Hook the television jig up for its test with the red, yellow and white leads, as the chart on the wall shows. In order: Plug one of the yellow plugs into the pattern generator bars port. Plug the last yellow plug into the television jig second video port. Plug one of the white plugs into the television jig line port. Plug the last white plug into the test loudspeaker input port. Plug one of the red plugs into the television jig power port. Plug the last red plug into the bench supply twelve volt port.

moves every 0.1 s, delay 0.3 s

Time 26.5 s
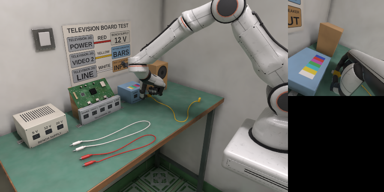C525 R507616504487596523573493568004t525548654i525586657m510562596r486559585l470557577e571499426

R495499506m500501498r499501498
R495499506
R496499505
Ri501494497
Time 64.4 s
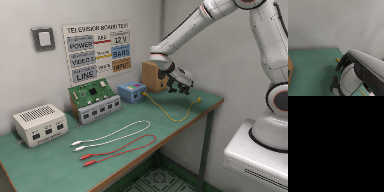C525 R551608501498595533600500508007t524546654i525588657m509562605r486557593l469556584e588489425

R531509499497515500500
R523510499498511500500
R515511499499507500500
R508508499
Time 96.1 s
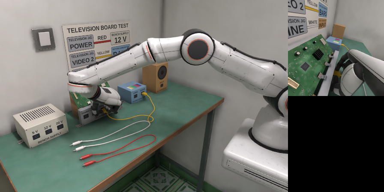C525 R453616460479592532575495566007t522547654i526586656m509564589r486561580l469559573e543528408

Rt501498500m500500509r500495506l501498508
Rm500499508r500496506
Rm500499507r500499506l501499506
Rm500500503r500501505
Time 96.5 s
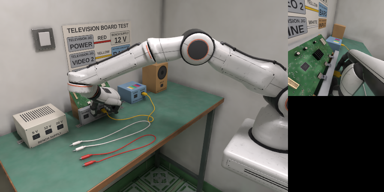C525 R453616460479592532575495566018t524539655i525593656m509563597r486560585l469557577e543528408

Rm500500502r500500503
Rr500500502
hold
hold
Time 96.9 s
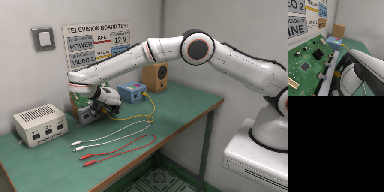C525 R453616460479592532575495566017t524540655i524593656m509562604r486557592l469556584e543528408

R501495499
R501490498
R503486495500497500500
R506485492500494500500
R510485488500494500500
R513487485500494500500
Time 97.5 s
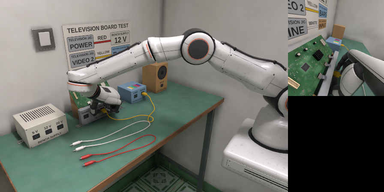C525 R453614460479592532575495566016t524540655i524593656m509562605r486557594l470556584e543527407

R510492489
hold
hold
hold
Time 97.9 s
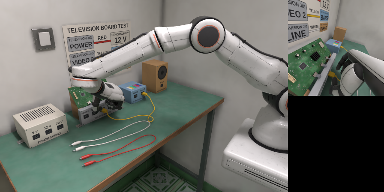C525 R456609455476592530569495572016t524540655i524593656m509562605r486557594l470556584e549517405

hold
hold
R500491495499496500500t500505500i500495500
R499485490499491500500
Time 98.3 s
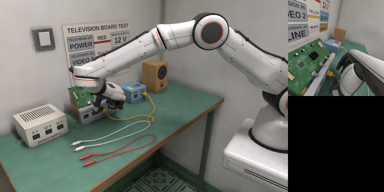C525 R457608454476592530568495573016t524540655i524593656m509562605r486557594l470556584e550516404

R499486485499487499500
R499495483499485499500t500500499i500499499
R498500482498483499500t501504498i501495498m500500497r500500497l501500498
R498502481498482499500t500501500i500499500m500500501r500500501l501500501
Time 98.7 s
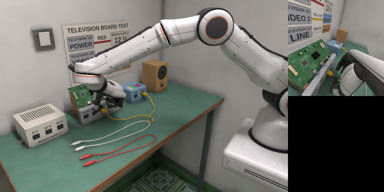C525 R456604451474593526562495579010t524544655i525589656m509562605r486557594l470556584e553512403

R498502481499482500500t501502499i501496499m500500499r500500499l500500499
R498501480499482500500t500499501i500502501m500500502r500500502l500500501
R497501481499482499500
R497501482499482499500i499502501r500500501
